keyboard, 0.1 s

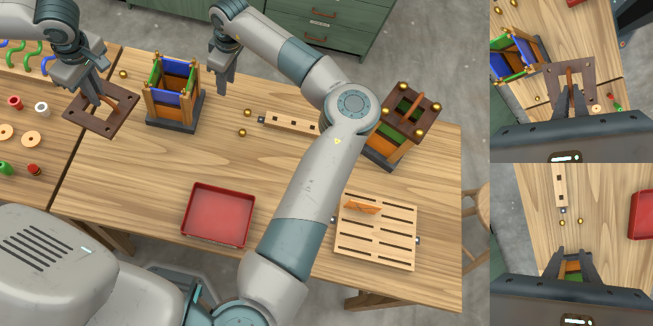R 14 877 617, 0 100 0, -44 -1 -90, 38. L -300 818 520, 0 100 0, -42 0 -91, 11. Base. Camera 1053, 7 91 40, 100 -8 0

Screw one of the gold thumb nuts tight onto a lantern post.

R> d14 f21 w3 e2 L> d20 r8 w16 q2 x11
